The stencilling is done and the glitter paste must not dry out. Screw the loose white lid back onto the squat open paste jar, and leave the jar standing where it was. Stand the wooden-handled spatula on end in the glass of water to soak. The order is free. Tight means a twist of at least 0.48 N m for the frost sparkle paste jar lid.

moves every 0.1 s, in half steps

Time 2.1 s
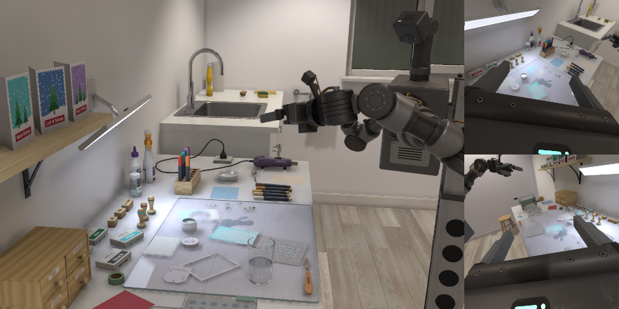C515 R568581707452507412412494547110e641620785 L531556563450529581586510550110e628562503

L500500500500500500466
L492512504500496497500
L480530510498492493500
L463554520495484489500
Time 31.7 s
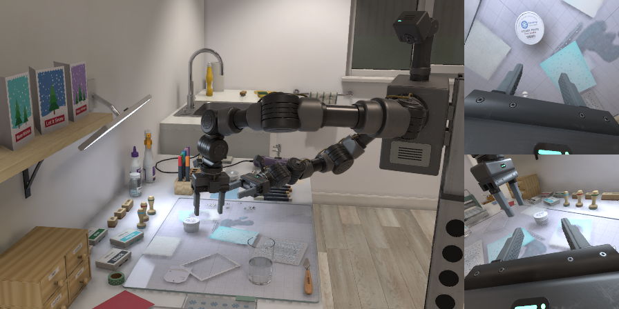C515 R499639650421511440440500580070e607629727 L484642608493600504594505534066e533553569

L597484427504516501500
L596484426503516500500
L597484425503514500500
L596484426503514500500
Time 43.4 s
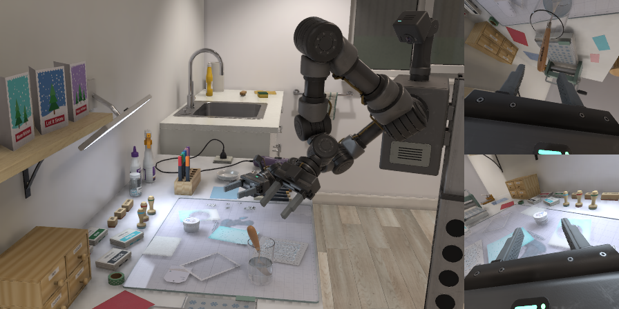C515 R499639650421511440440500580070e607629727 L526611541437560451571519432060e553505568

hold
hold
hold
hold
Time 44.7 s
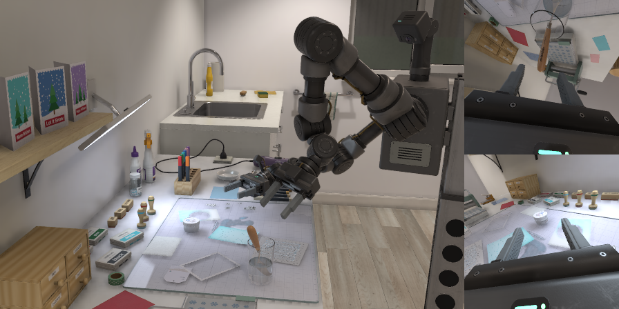C515 R499639650421511440440500580070e607629727 L526611541437560451571519432060e553505568

done
